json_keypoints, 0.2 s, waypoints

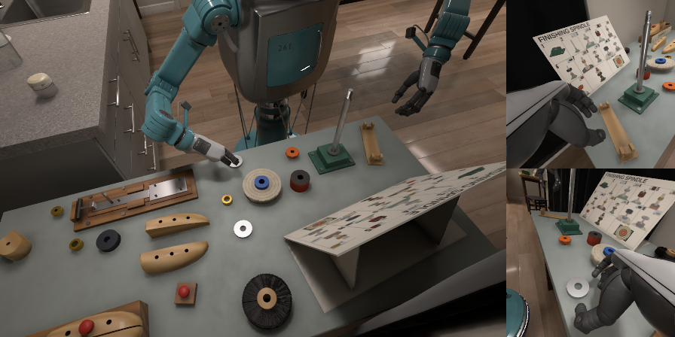R 348 -350 39, -23 39 -89, 87 50 0, 38, tips 15 11 114, 15 83 115, 6 44 74. L 481 161 131, -20 -41 -89, -90 44 0, 33, tips 15 -23 124, 23 -71 125, 7 -71 125. Base. Camera 865 -467 661, -56 22 -80, 43 90 -5
{"right": {"points": [375.2, -397.2, 145.8, 322.6, -364.5, 39.0, 372.7, -335.6, 38.9], "thumb": [15.3, 10.7, 113.8], "index": [15.3, 83.5, 115.1], "middle": [6.1, 43.8, 74.1]}, "left": {"points": [505.1, 211.0, 237.7, 457.4, 173.1, 130.9, 505.5, 149.9, 131.1], "thumb": [15.0, -22.7, 124.1], "index": [23.4, -70.9, 125.1], "middle": [6.6, -71.3, 125.5]}, "base": [0.0, 0.0, 0.000]}

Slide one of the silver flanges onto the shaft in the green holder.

{"right": {"points": [374.4, -396.9, 144.7, 322.2, -363.3, 38.1, 372.4, -334.9, 38.0], "thumb": [14.6, 10.6, 114.0], "index": [14.9, 83.4, 115.1], "middle": [6.2, 43.2, 74.9]}, "left": {"points": [505.6, 211.9, 237.3, 457.8, 172.7, 131.1, 506.1, 149.6, 131.3], "thumb": [15.7, -23.5, 123.8], "index": [24.3, -70.9, 125.0], "middle": [6.5, -72.0, 125.2]}, "base": [-0.2, -0.1, 0.000]}
